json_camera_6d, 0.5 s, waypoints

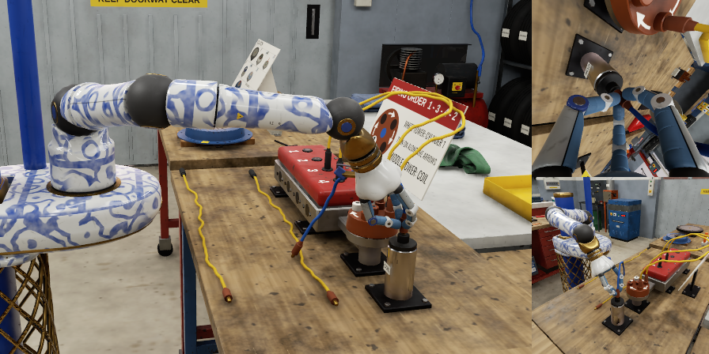R 257 84 1202, 50 74 46, 84 -54 -3, 8, tips 0 -8 142, 14 4 145, -13 4 144. Base. Camera 1437, 2 -95 -31
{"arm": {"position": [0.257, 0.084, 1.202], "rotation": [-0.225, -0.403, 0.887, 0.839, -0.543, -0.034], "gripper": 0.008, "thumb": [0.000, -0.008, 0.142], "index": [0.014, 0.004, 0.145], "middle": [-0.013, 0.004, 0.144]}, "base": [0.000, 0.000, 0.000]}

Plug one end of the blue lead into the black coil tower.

{"arm": {"position": [0.267, 0.063, 1.195], "rotation": [-0.209, -0.374, 0.903, 0.915, -0.402, 0.045], "gripper": 0.016, "thumb": [0.000, -0.013, 0.143], "index": [0.017, 0.006, 0.145], "middle": [-0.016, 0.007, 0.144]}, "base": [0.000, 0.000, 0.000]}
